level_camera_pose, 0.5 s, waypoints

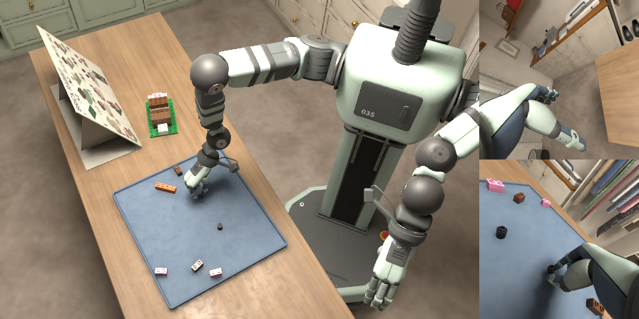R -115 1247 748, 9 99 -13, -86 1 -52, 2, tips 12 29 104, 13 51 105, 6 38 53, -8 36 47. L 269 890 345, 0 100 0, 41 0 91, 81, tips 13 10 103, 18 -89 104, 3 -89 105, -11 -90 102. Base. Camera 1280, 0 82 58, 100 0 0
R471812437509599487414501448002t500500500i500500500m500500500r500500500 L567722336500600500541500591081t500500500i500500500m500500500r500500500 B500500500

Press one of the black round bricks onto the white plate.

R471813437528585455415500448000t502518493i503483493r500499501
